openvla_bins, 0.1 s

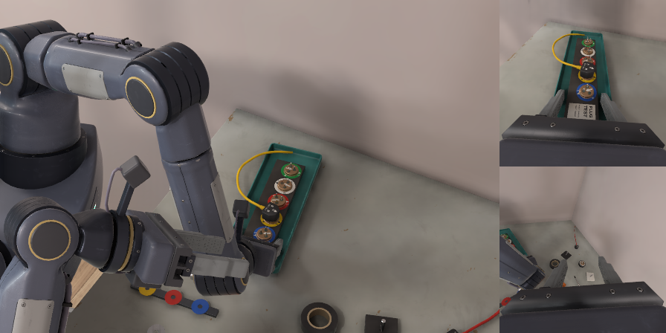R -30 108 875, 85 17 49, 43 29 -85, 59. L 14 133 1320, 26 -13 96, 95 24 -22, 70. Base. Camera 1079, 0 -68 -73

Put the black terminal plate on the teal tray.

128 128 128 128 128 128 138 127 128 126 128 128 128 173 128 128 128
